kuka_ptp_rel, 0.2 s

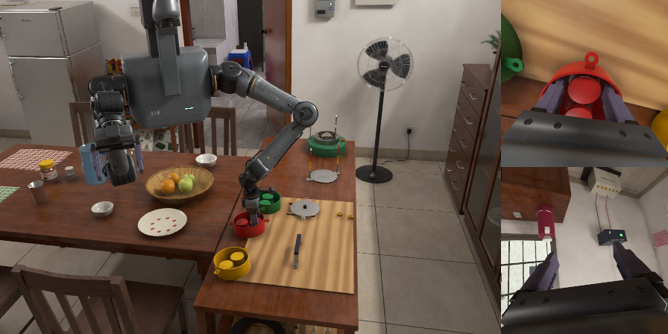R joints 49 -3 2 103 -16 -101 13, 674 -225 621, 78 0 -62, 0 100 0, 94. L joints 57 53 -123 116 -41 -47 27, 215 281 53, 6 10 -99, 92 -40 1, 64. Torso joints 563. Base. Camera 1742 -196 1144, -85 26 -46, 31 95 -3

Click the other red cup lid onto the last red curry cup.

L: PTP_REL {A1 0.04, A2 0.05, A3 -0.01, A4 0.00, A5 0.01, A6 0.03, A7 -0.05}
L: GRIP(66.9)
